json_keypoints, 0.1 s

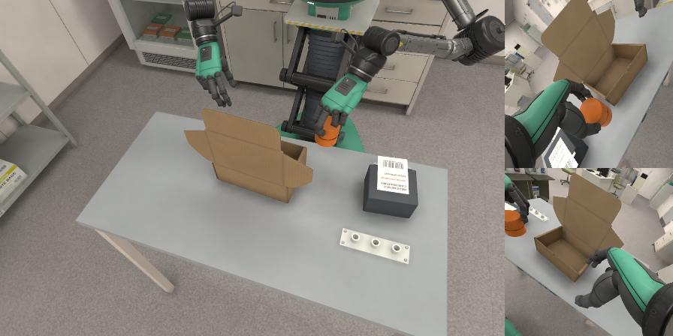R 480 -139 175, -5 30 -95, 96 29 5, 72, tips 15 3 125, 24 90 126, 7 90 125, -10 40 66, -21 39 60. L 484 151 153, 7 -5 -100, -91 42 -8, 49, tips 15 -13 124, 24 -77 125, 5 -77 125, -10 -43 56, -22 -42 51. Base. Camera 1054 270 747, -50 -33 -80, -43 90 -9
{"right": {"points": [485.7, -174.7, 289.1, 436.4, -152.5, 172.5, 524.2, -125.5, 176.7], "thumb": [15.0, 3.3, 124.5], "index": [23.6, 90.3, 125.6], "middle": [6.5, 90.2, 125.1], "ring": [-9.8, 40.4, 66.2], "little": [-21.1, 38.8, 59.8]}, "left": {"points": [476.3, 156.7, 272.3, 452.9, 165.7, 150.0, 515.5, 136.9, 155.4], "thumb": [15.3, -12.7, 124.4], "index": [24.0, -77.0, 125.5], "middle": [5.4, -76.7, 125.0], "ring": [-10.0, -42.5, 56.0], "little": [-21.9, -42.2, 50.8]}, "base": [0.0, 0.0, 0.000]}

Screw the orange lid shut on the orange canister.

{"right": {"points": [490.3, -198.9, 283.6, 436.9, -151.5, 176.8, 524.1, -123.8, 184.9], "thumb": [15.0, 3.5, 124.5], "index": [23.6, 90.5, 125.6], "middle": [6.5, 90.7, 125.1], "little": [-20.9, 38.7, 59.8]}, "left": {"points": [460.3, 111.2, 291.1, 449.6, 109.1, 168.5, 500.8, 92.0, 176.5], "thumb": [18.7, -51.8, 113.3], "index": [22.2, -56.6, 121.3], "middle": [5.2, -57.4, 119.0], "ring": [-10.5, -42.0, 56.6], "little": [-21.6, -42.2, 50.7]}}
